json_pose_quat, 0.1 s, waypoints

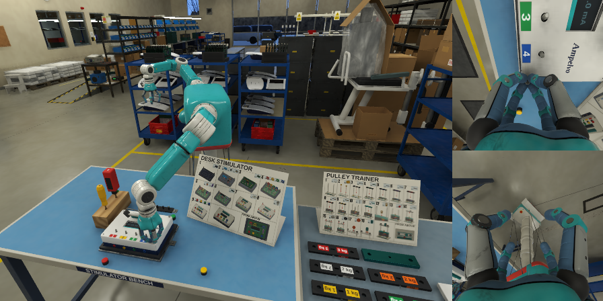R 359 -360 322, -1 0 -100, -100 -1 1, 72, tips 0 -43 123, 43 0 123, 0 43 123, -43 0 123. L 270 722 87, 1 0 -100, 41 -91 0, 5, tips 0 9 123, 10 0 123, 0 -10 123, -9 0 124. Base. Camera 82 1439 800, -12 -88 -45, -99 15 -2
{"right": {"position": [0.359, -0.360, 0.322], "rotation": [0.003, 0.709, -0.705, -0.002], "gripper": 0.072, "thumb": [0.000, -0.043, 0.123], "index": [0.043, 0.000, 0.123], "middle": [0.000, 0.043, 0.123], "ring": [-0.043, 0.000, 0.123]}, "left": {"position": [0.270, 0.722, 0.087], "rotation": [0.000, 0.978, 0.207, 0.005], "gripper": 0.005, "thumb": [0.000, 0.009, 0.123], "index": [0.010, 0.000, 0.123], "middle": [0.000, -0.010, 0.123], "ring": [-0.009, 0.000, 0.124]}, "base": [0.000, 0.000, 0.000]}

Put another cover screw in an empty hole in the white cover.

{"right": {"position": [0.360, -0.360, 0.322], "rotation": [0.001, 0.709, -0.705, -0.004], "middle": [0.000, 0.044, 0.123]}, "left": {"position": [0.269, 0.722, 0.084], "gripper": 0.000, "thumb": [0.000, 0.006, 0.121], "index": [0.005, 0.001, 0.120], "middle": [0.000, -0.006, 0.121], "ring": [-0.004, 0.001, 0.121]}, "base": [0.001, 0.000, 0.001]}
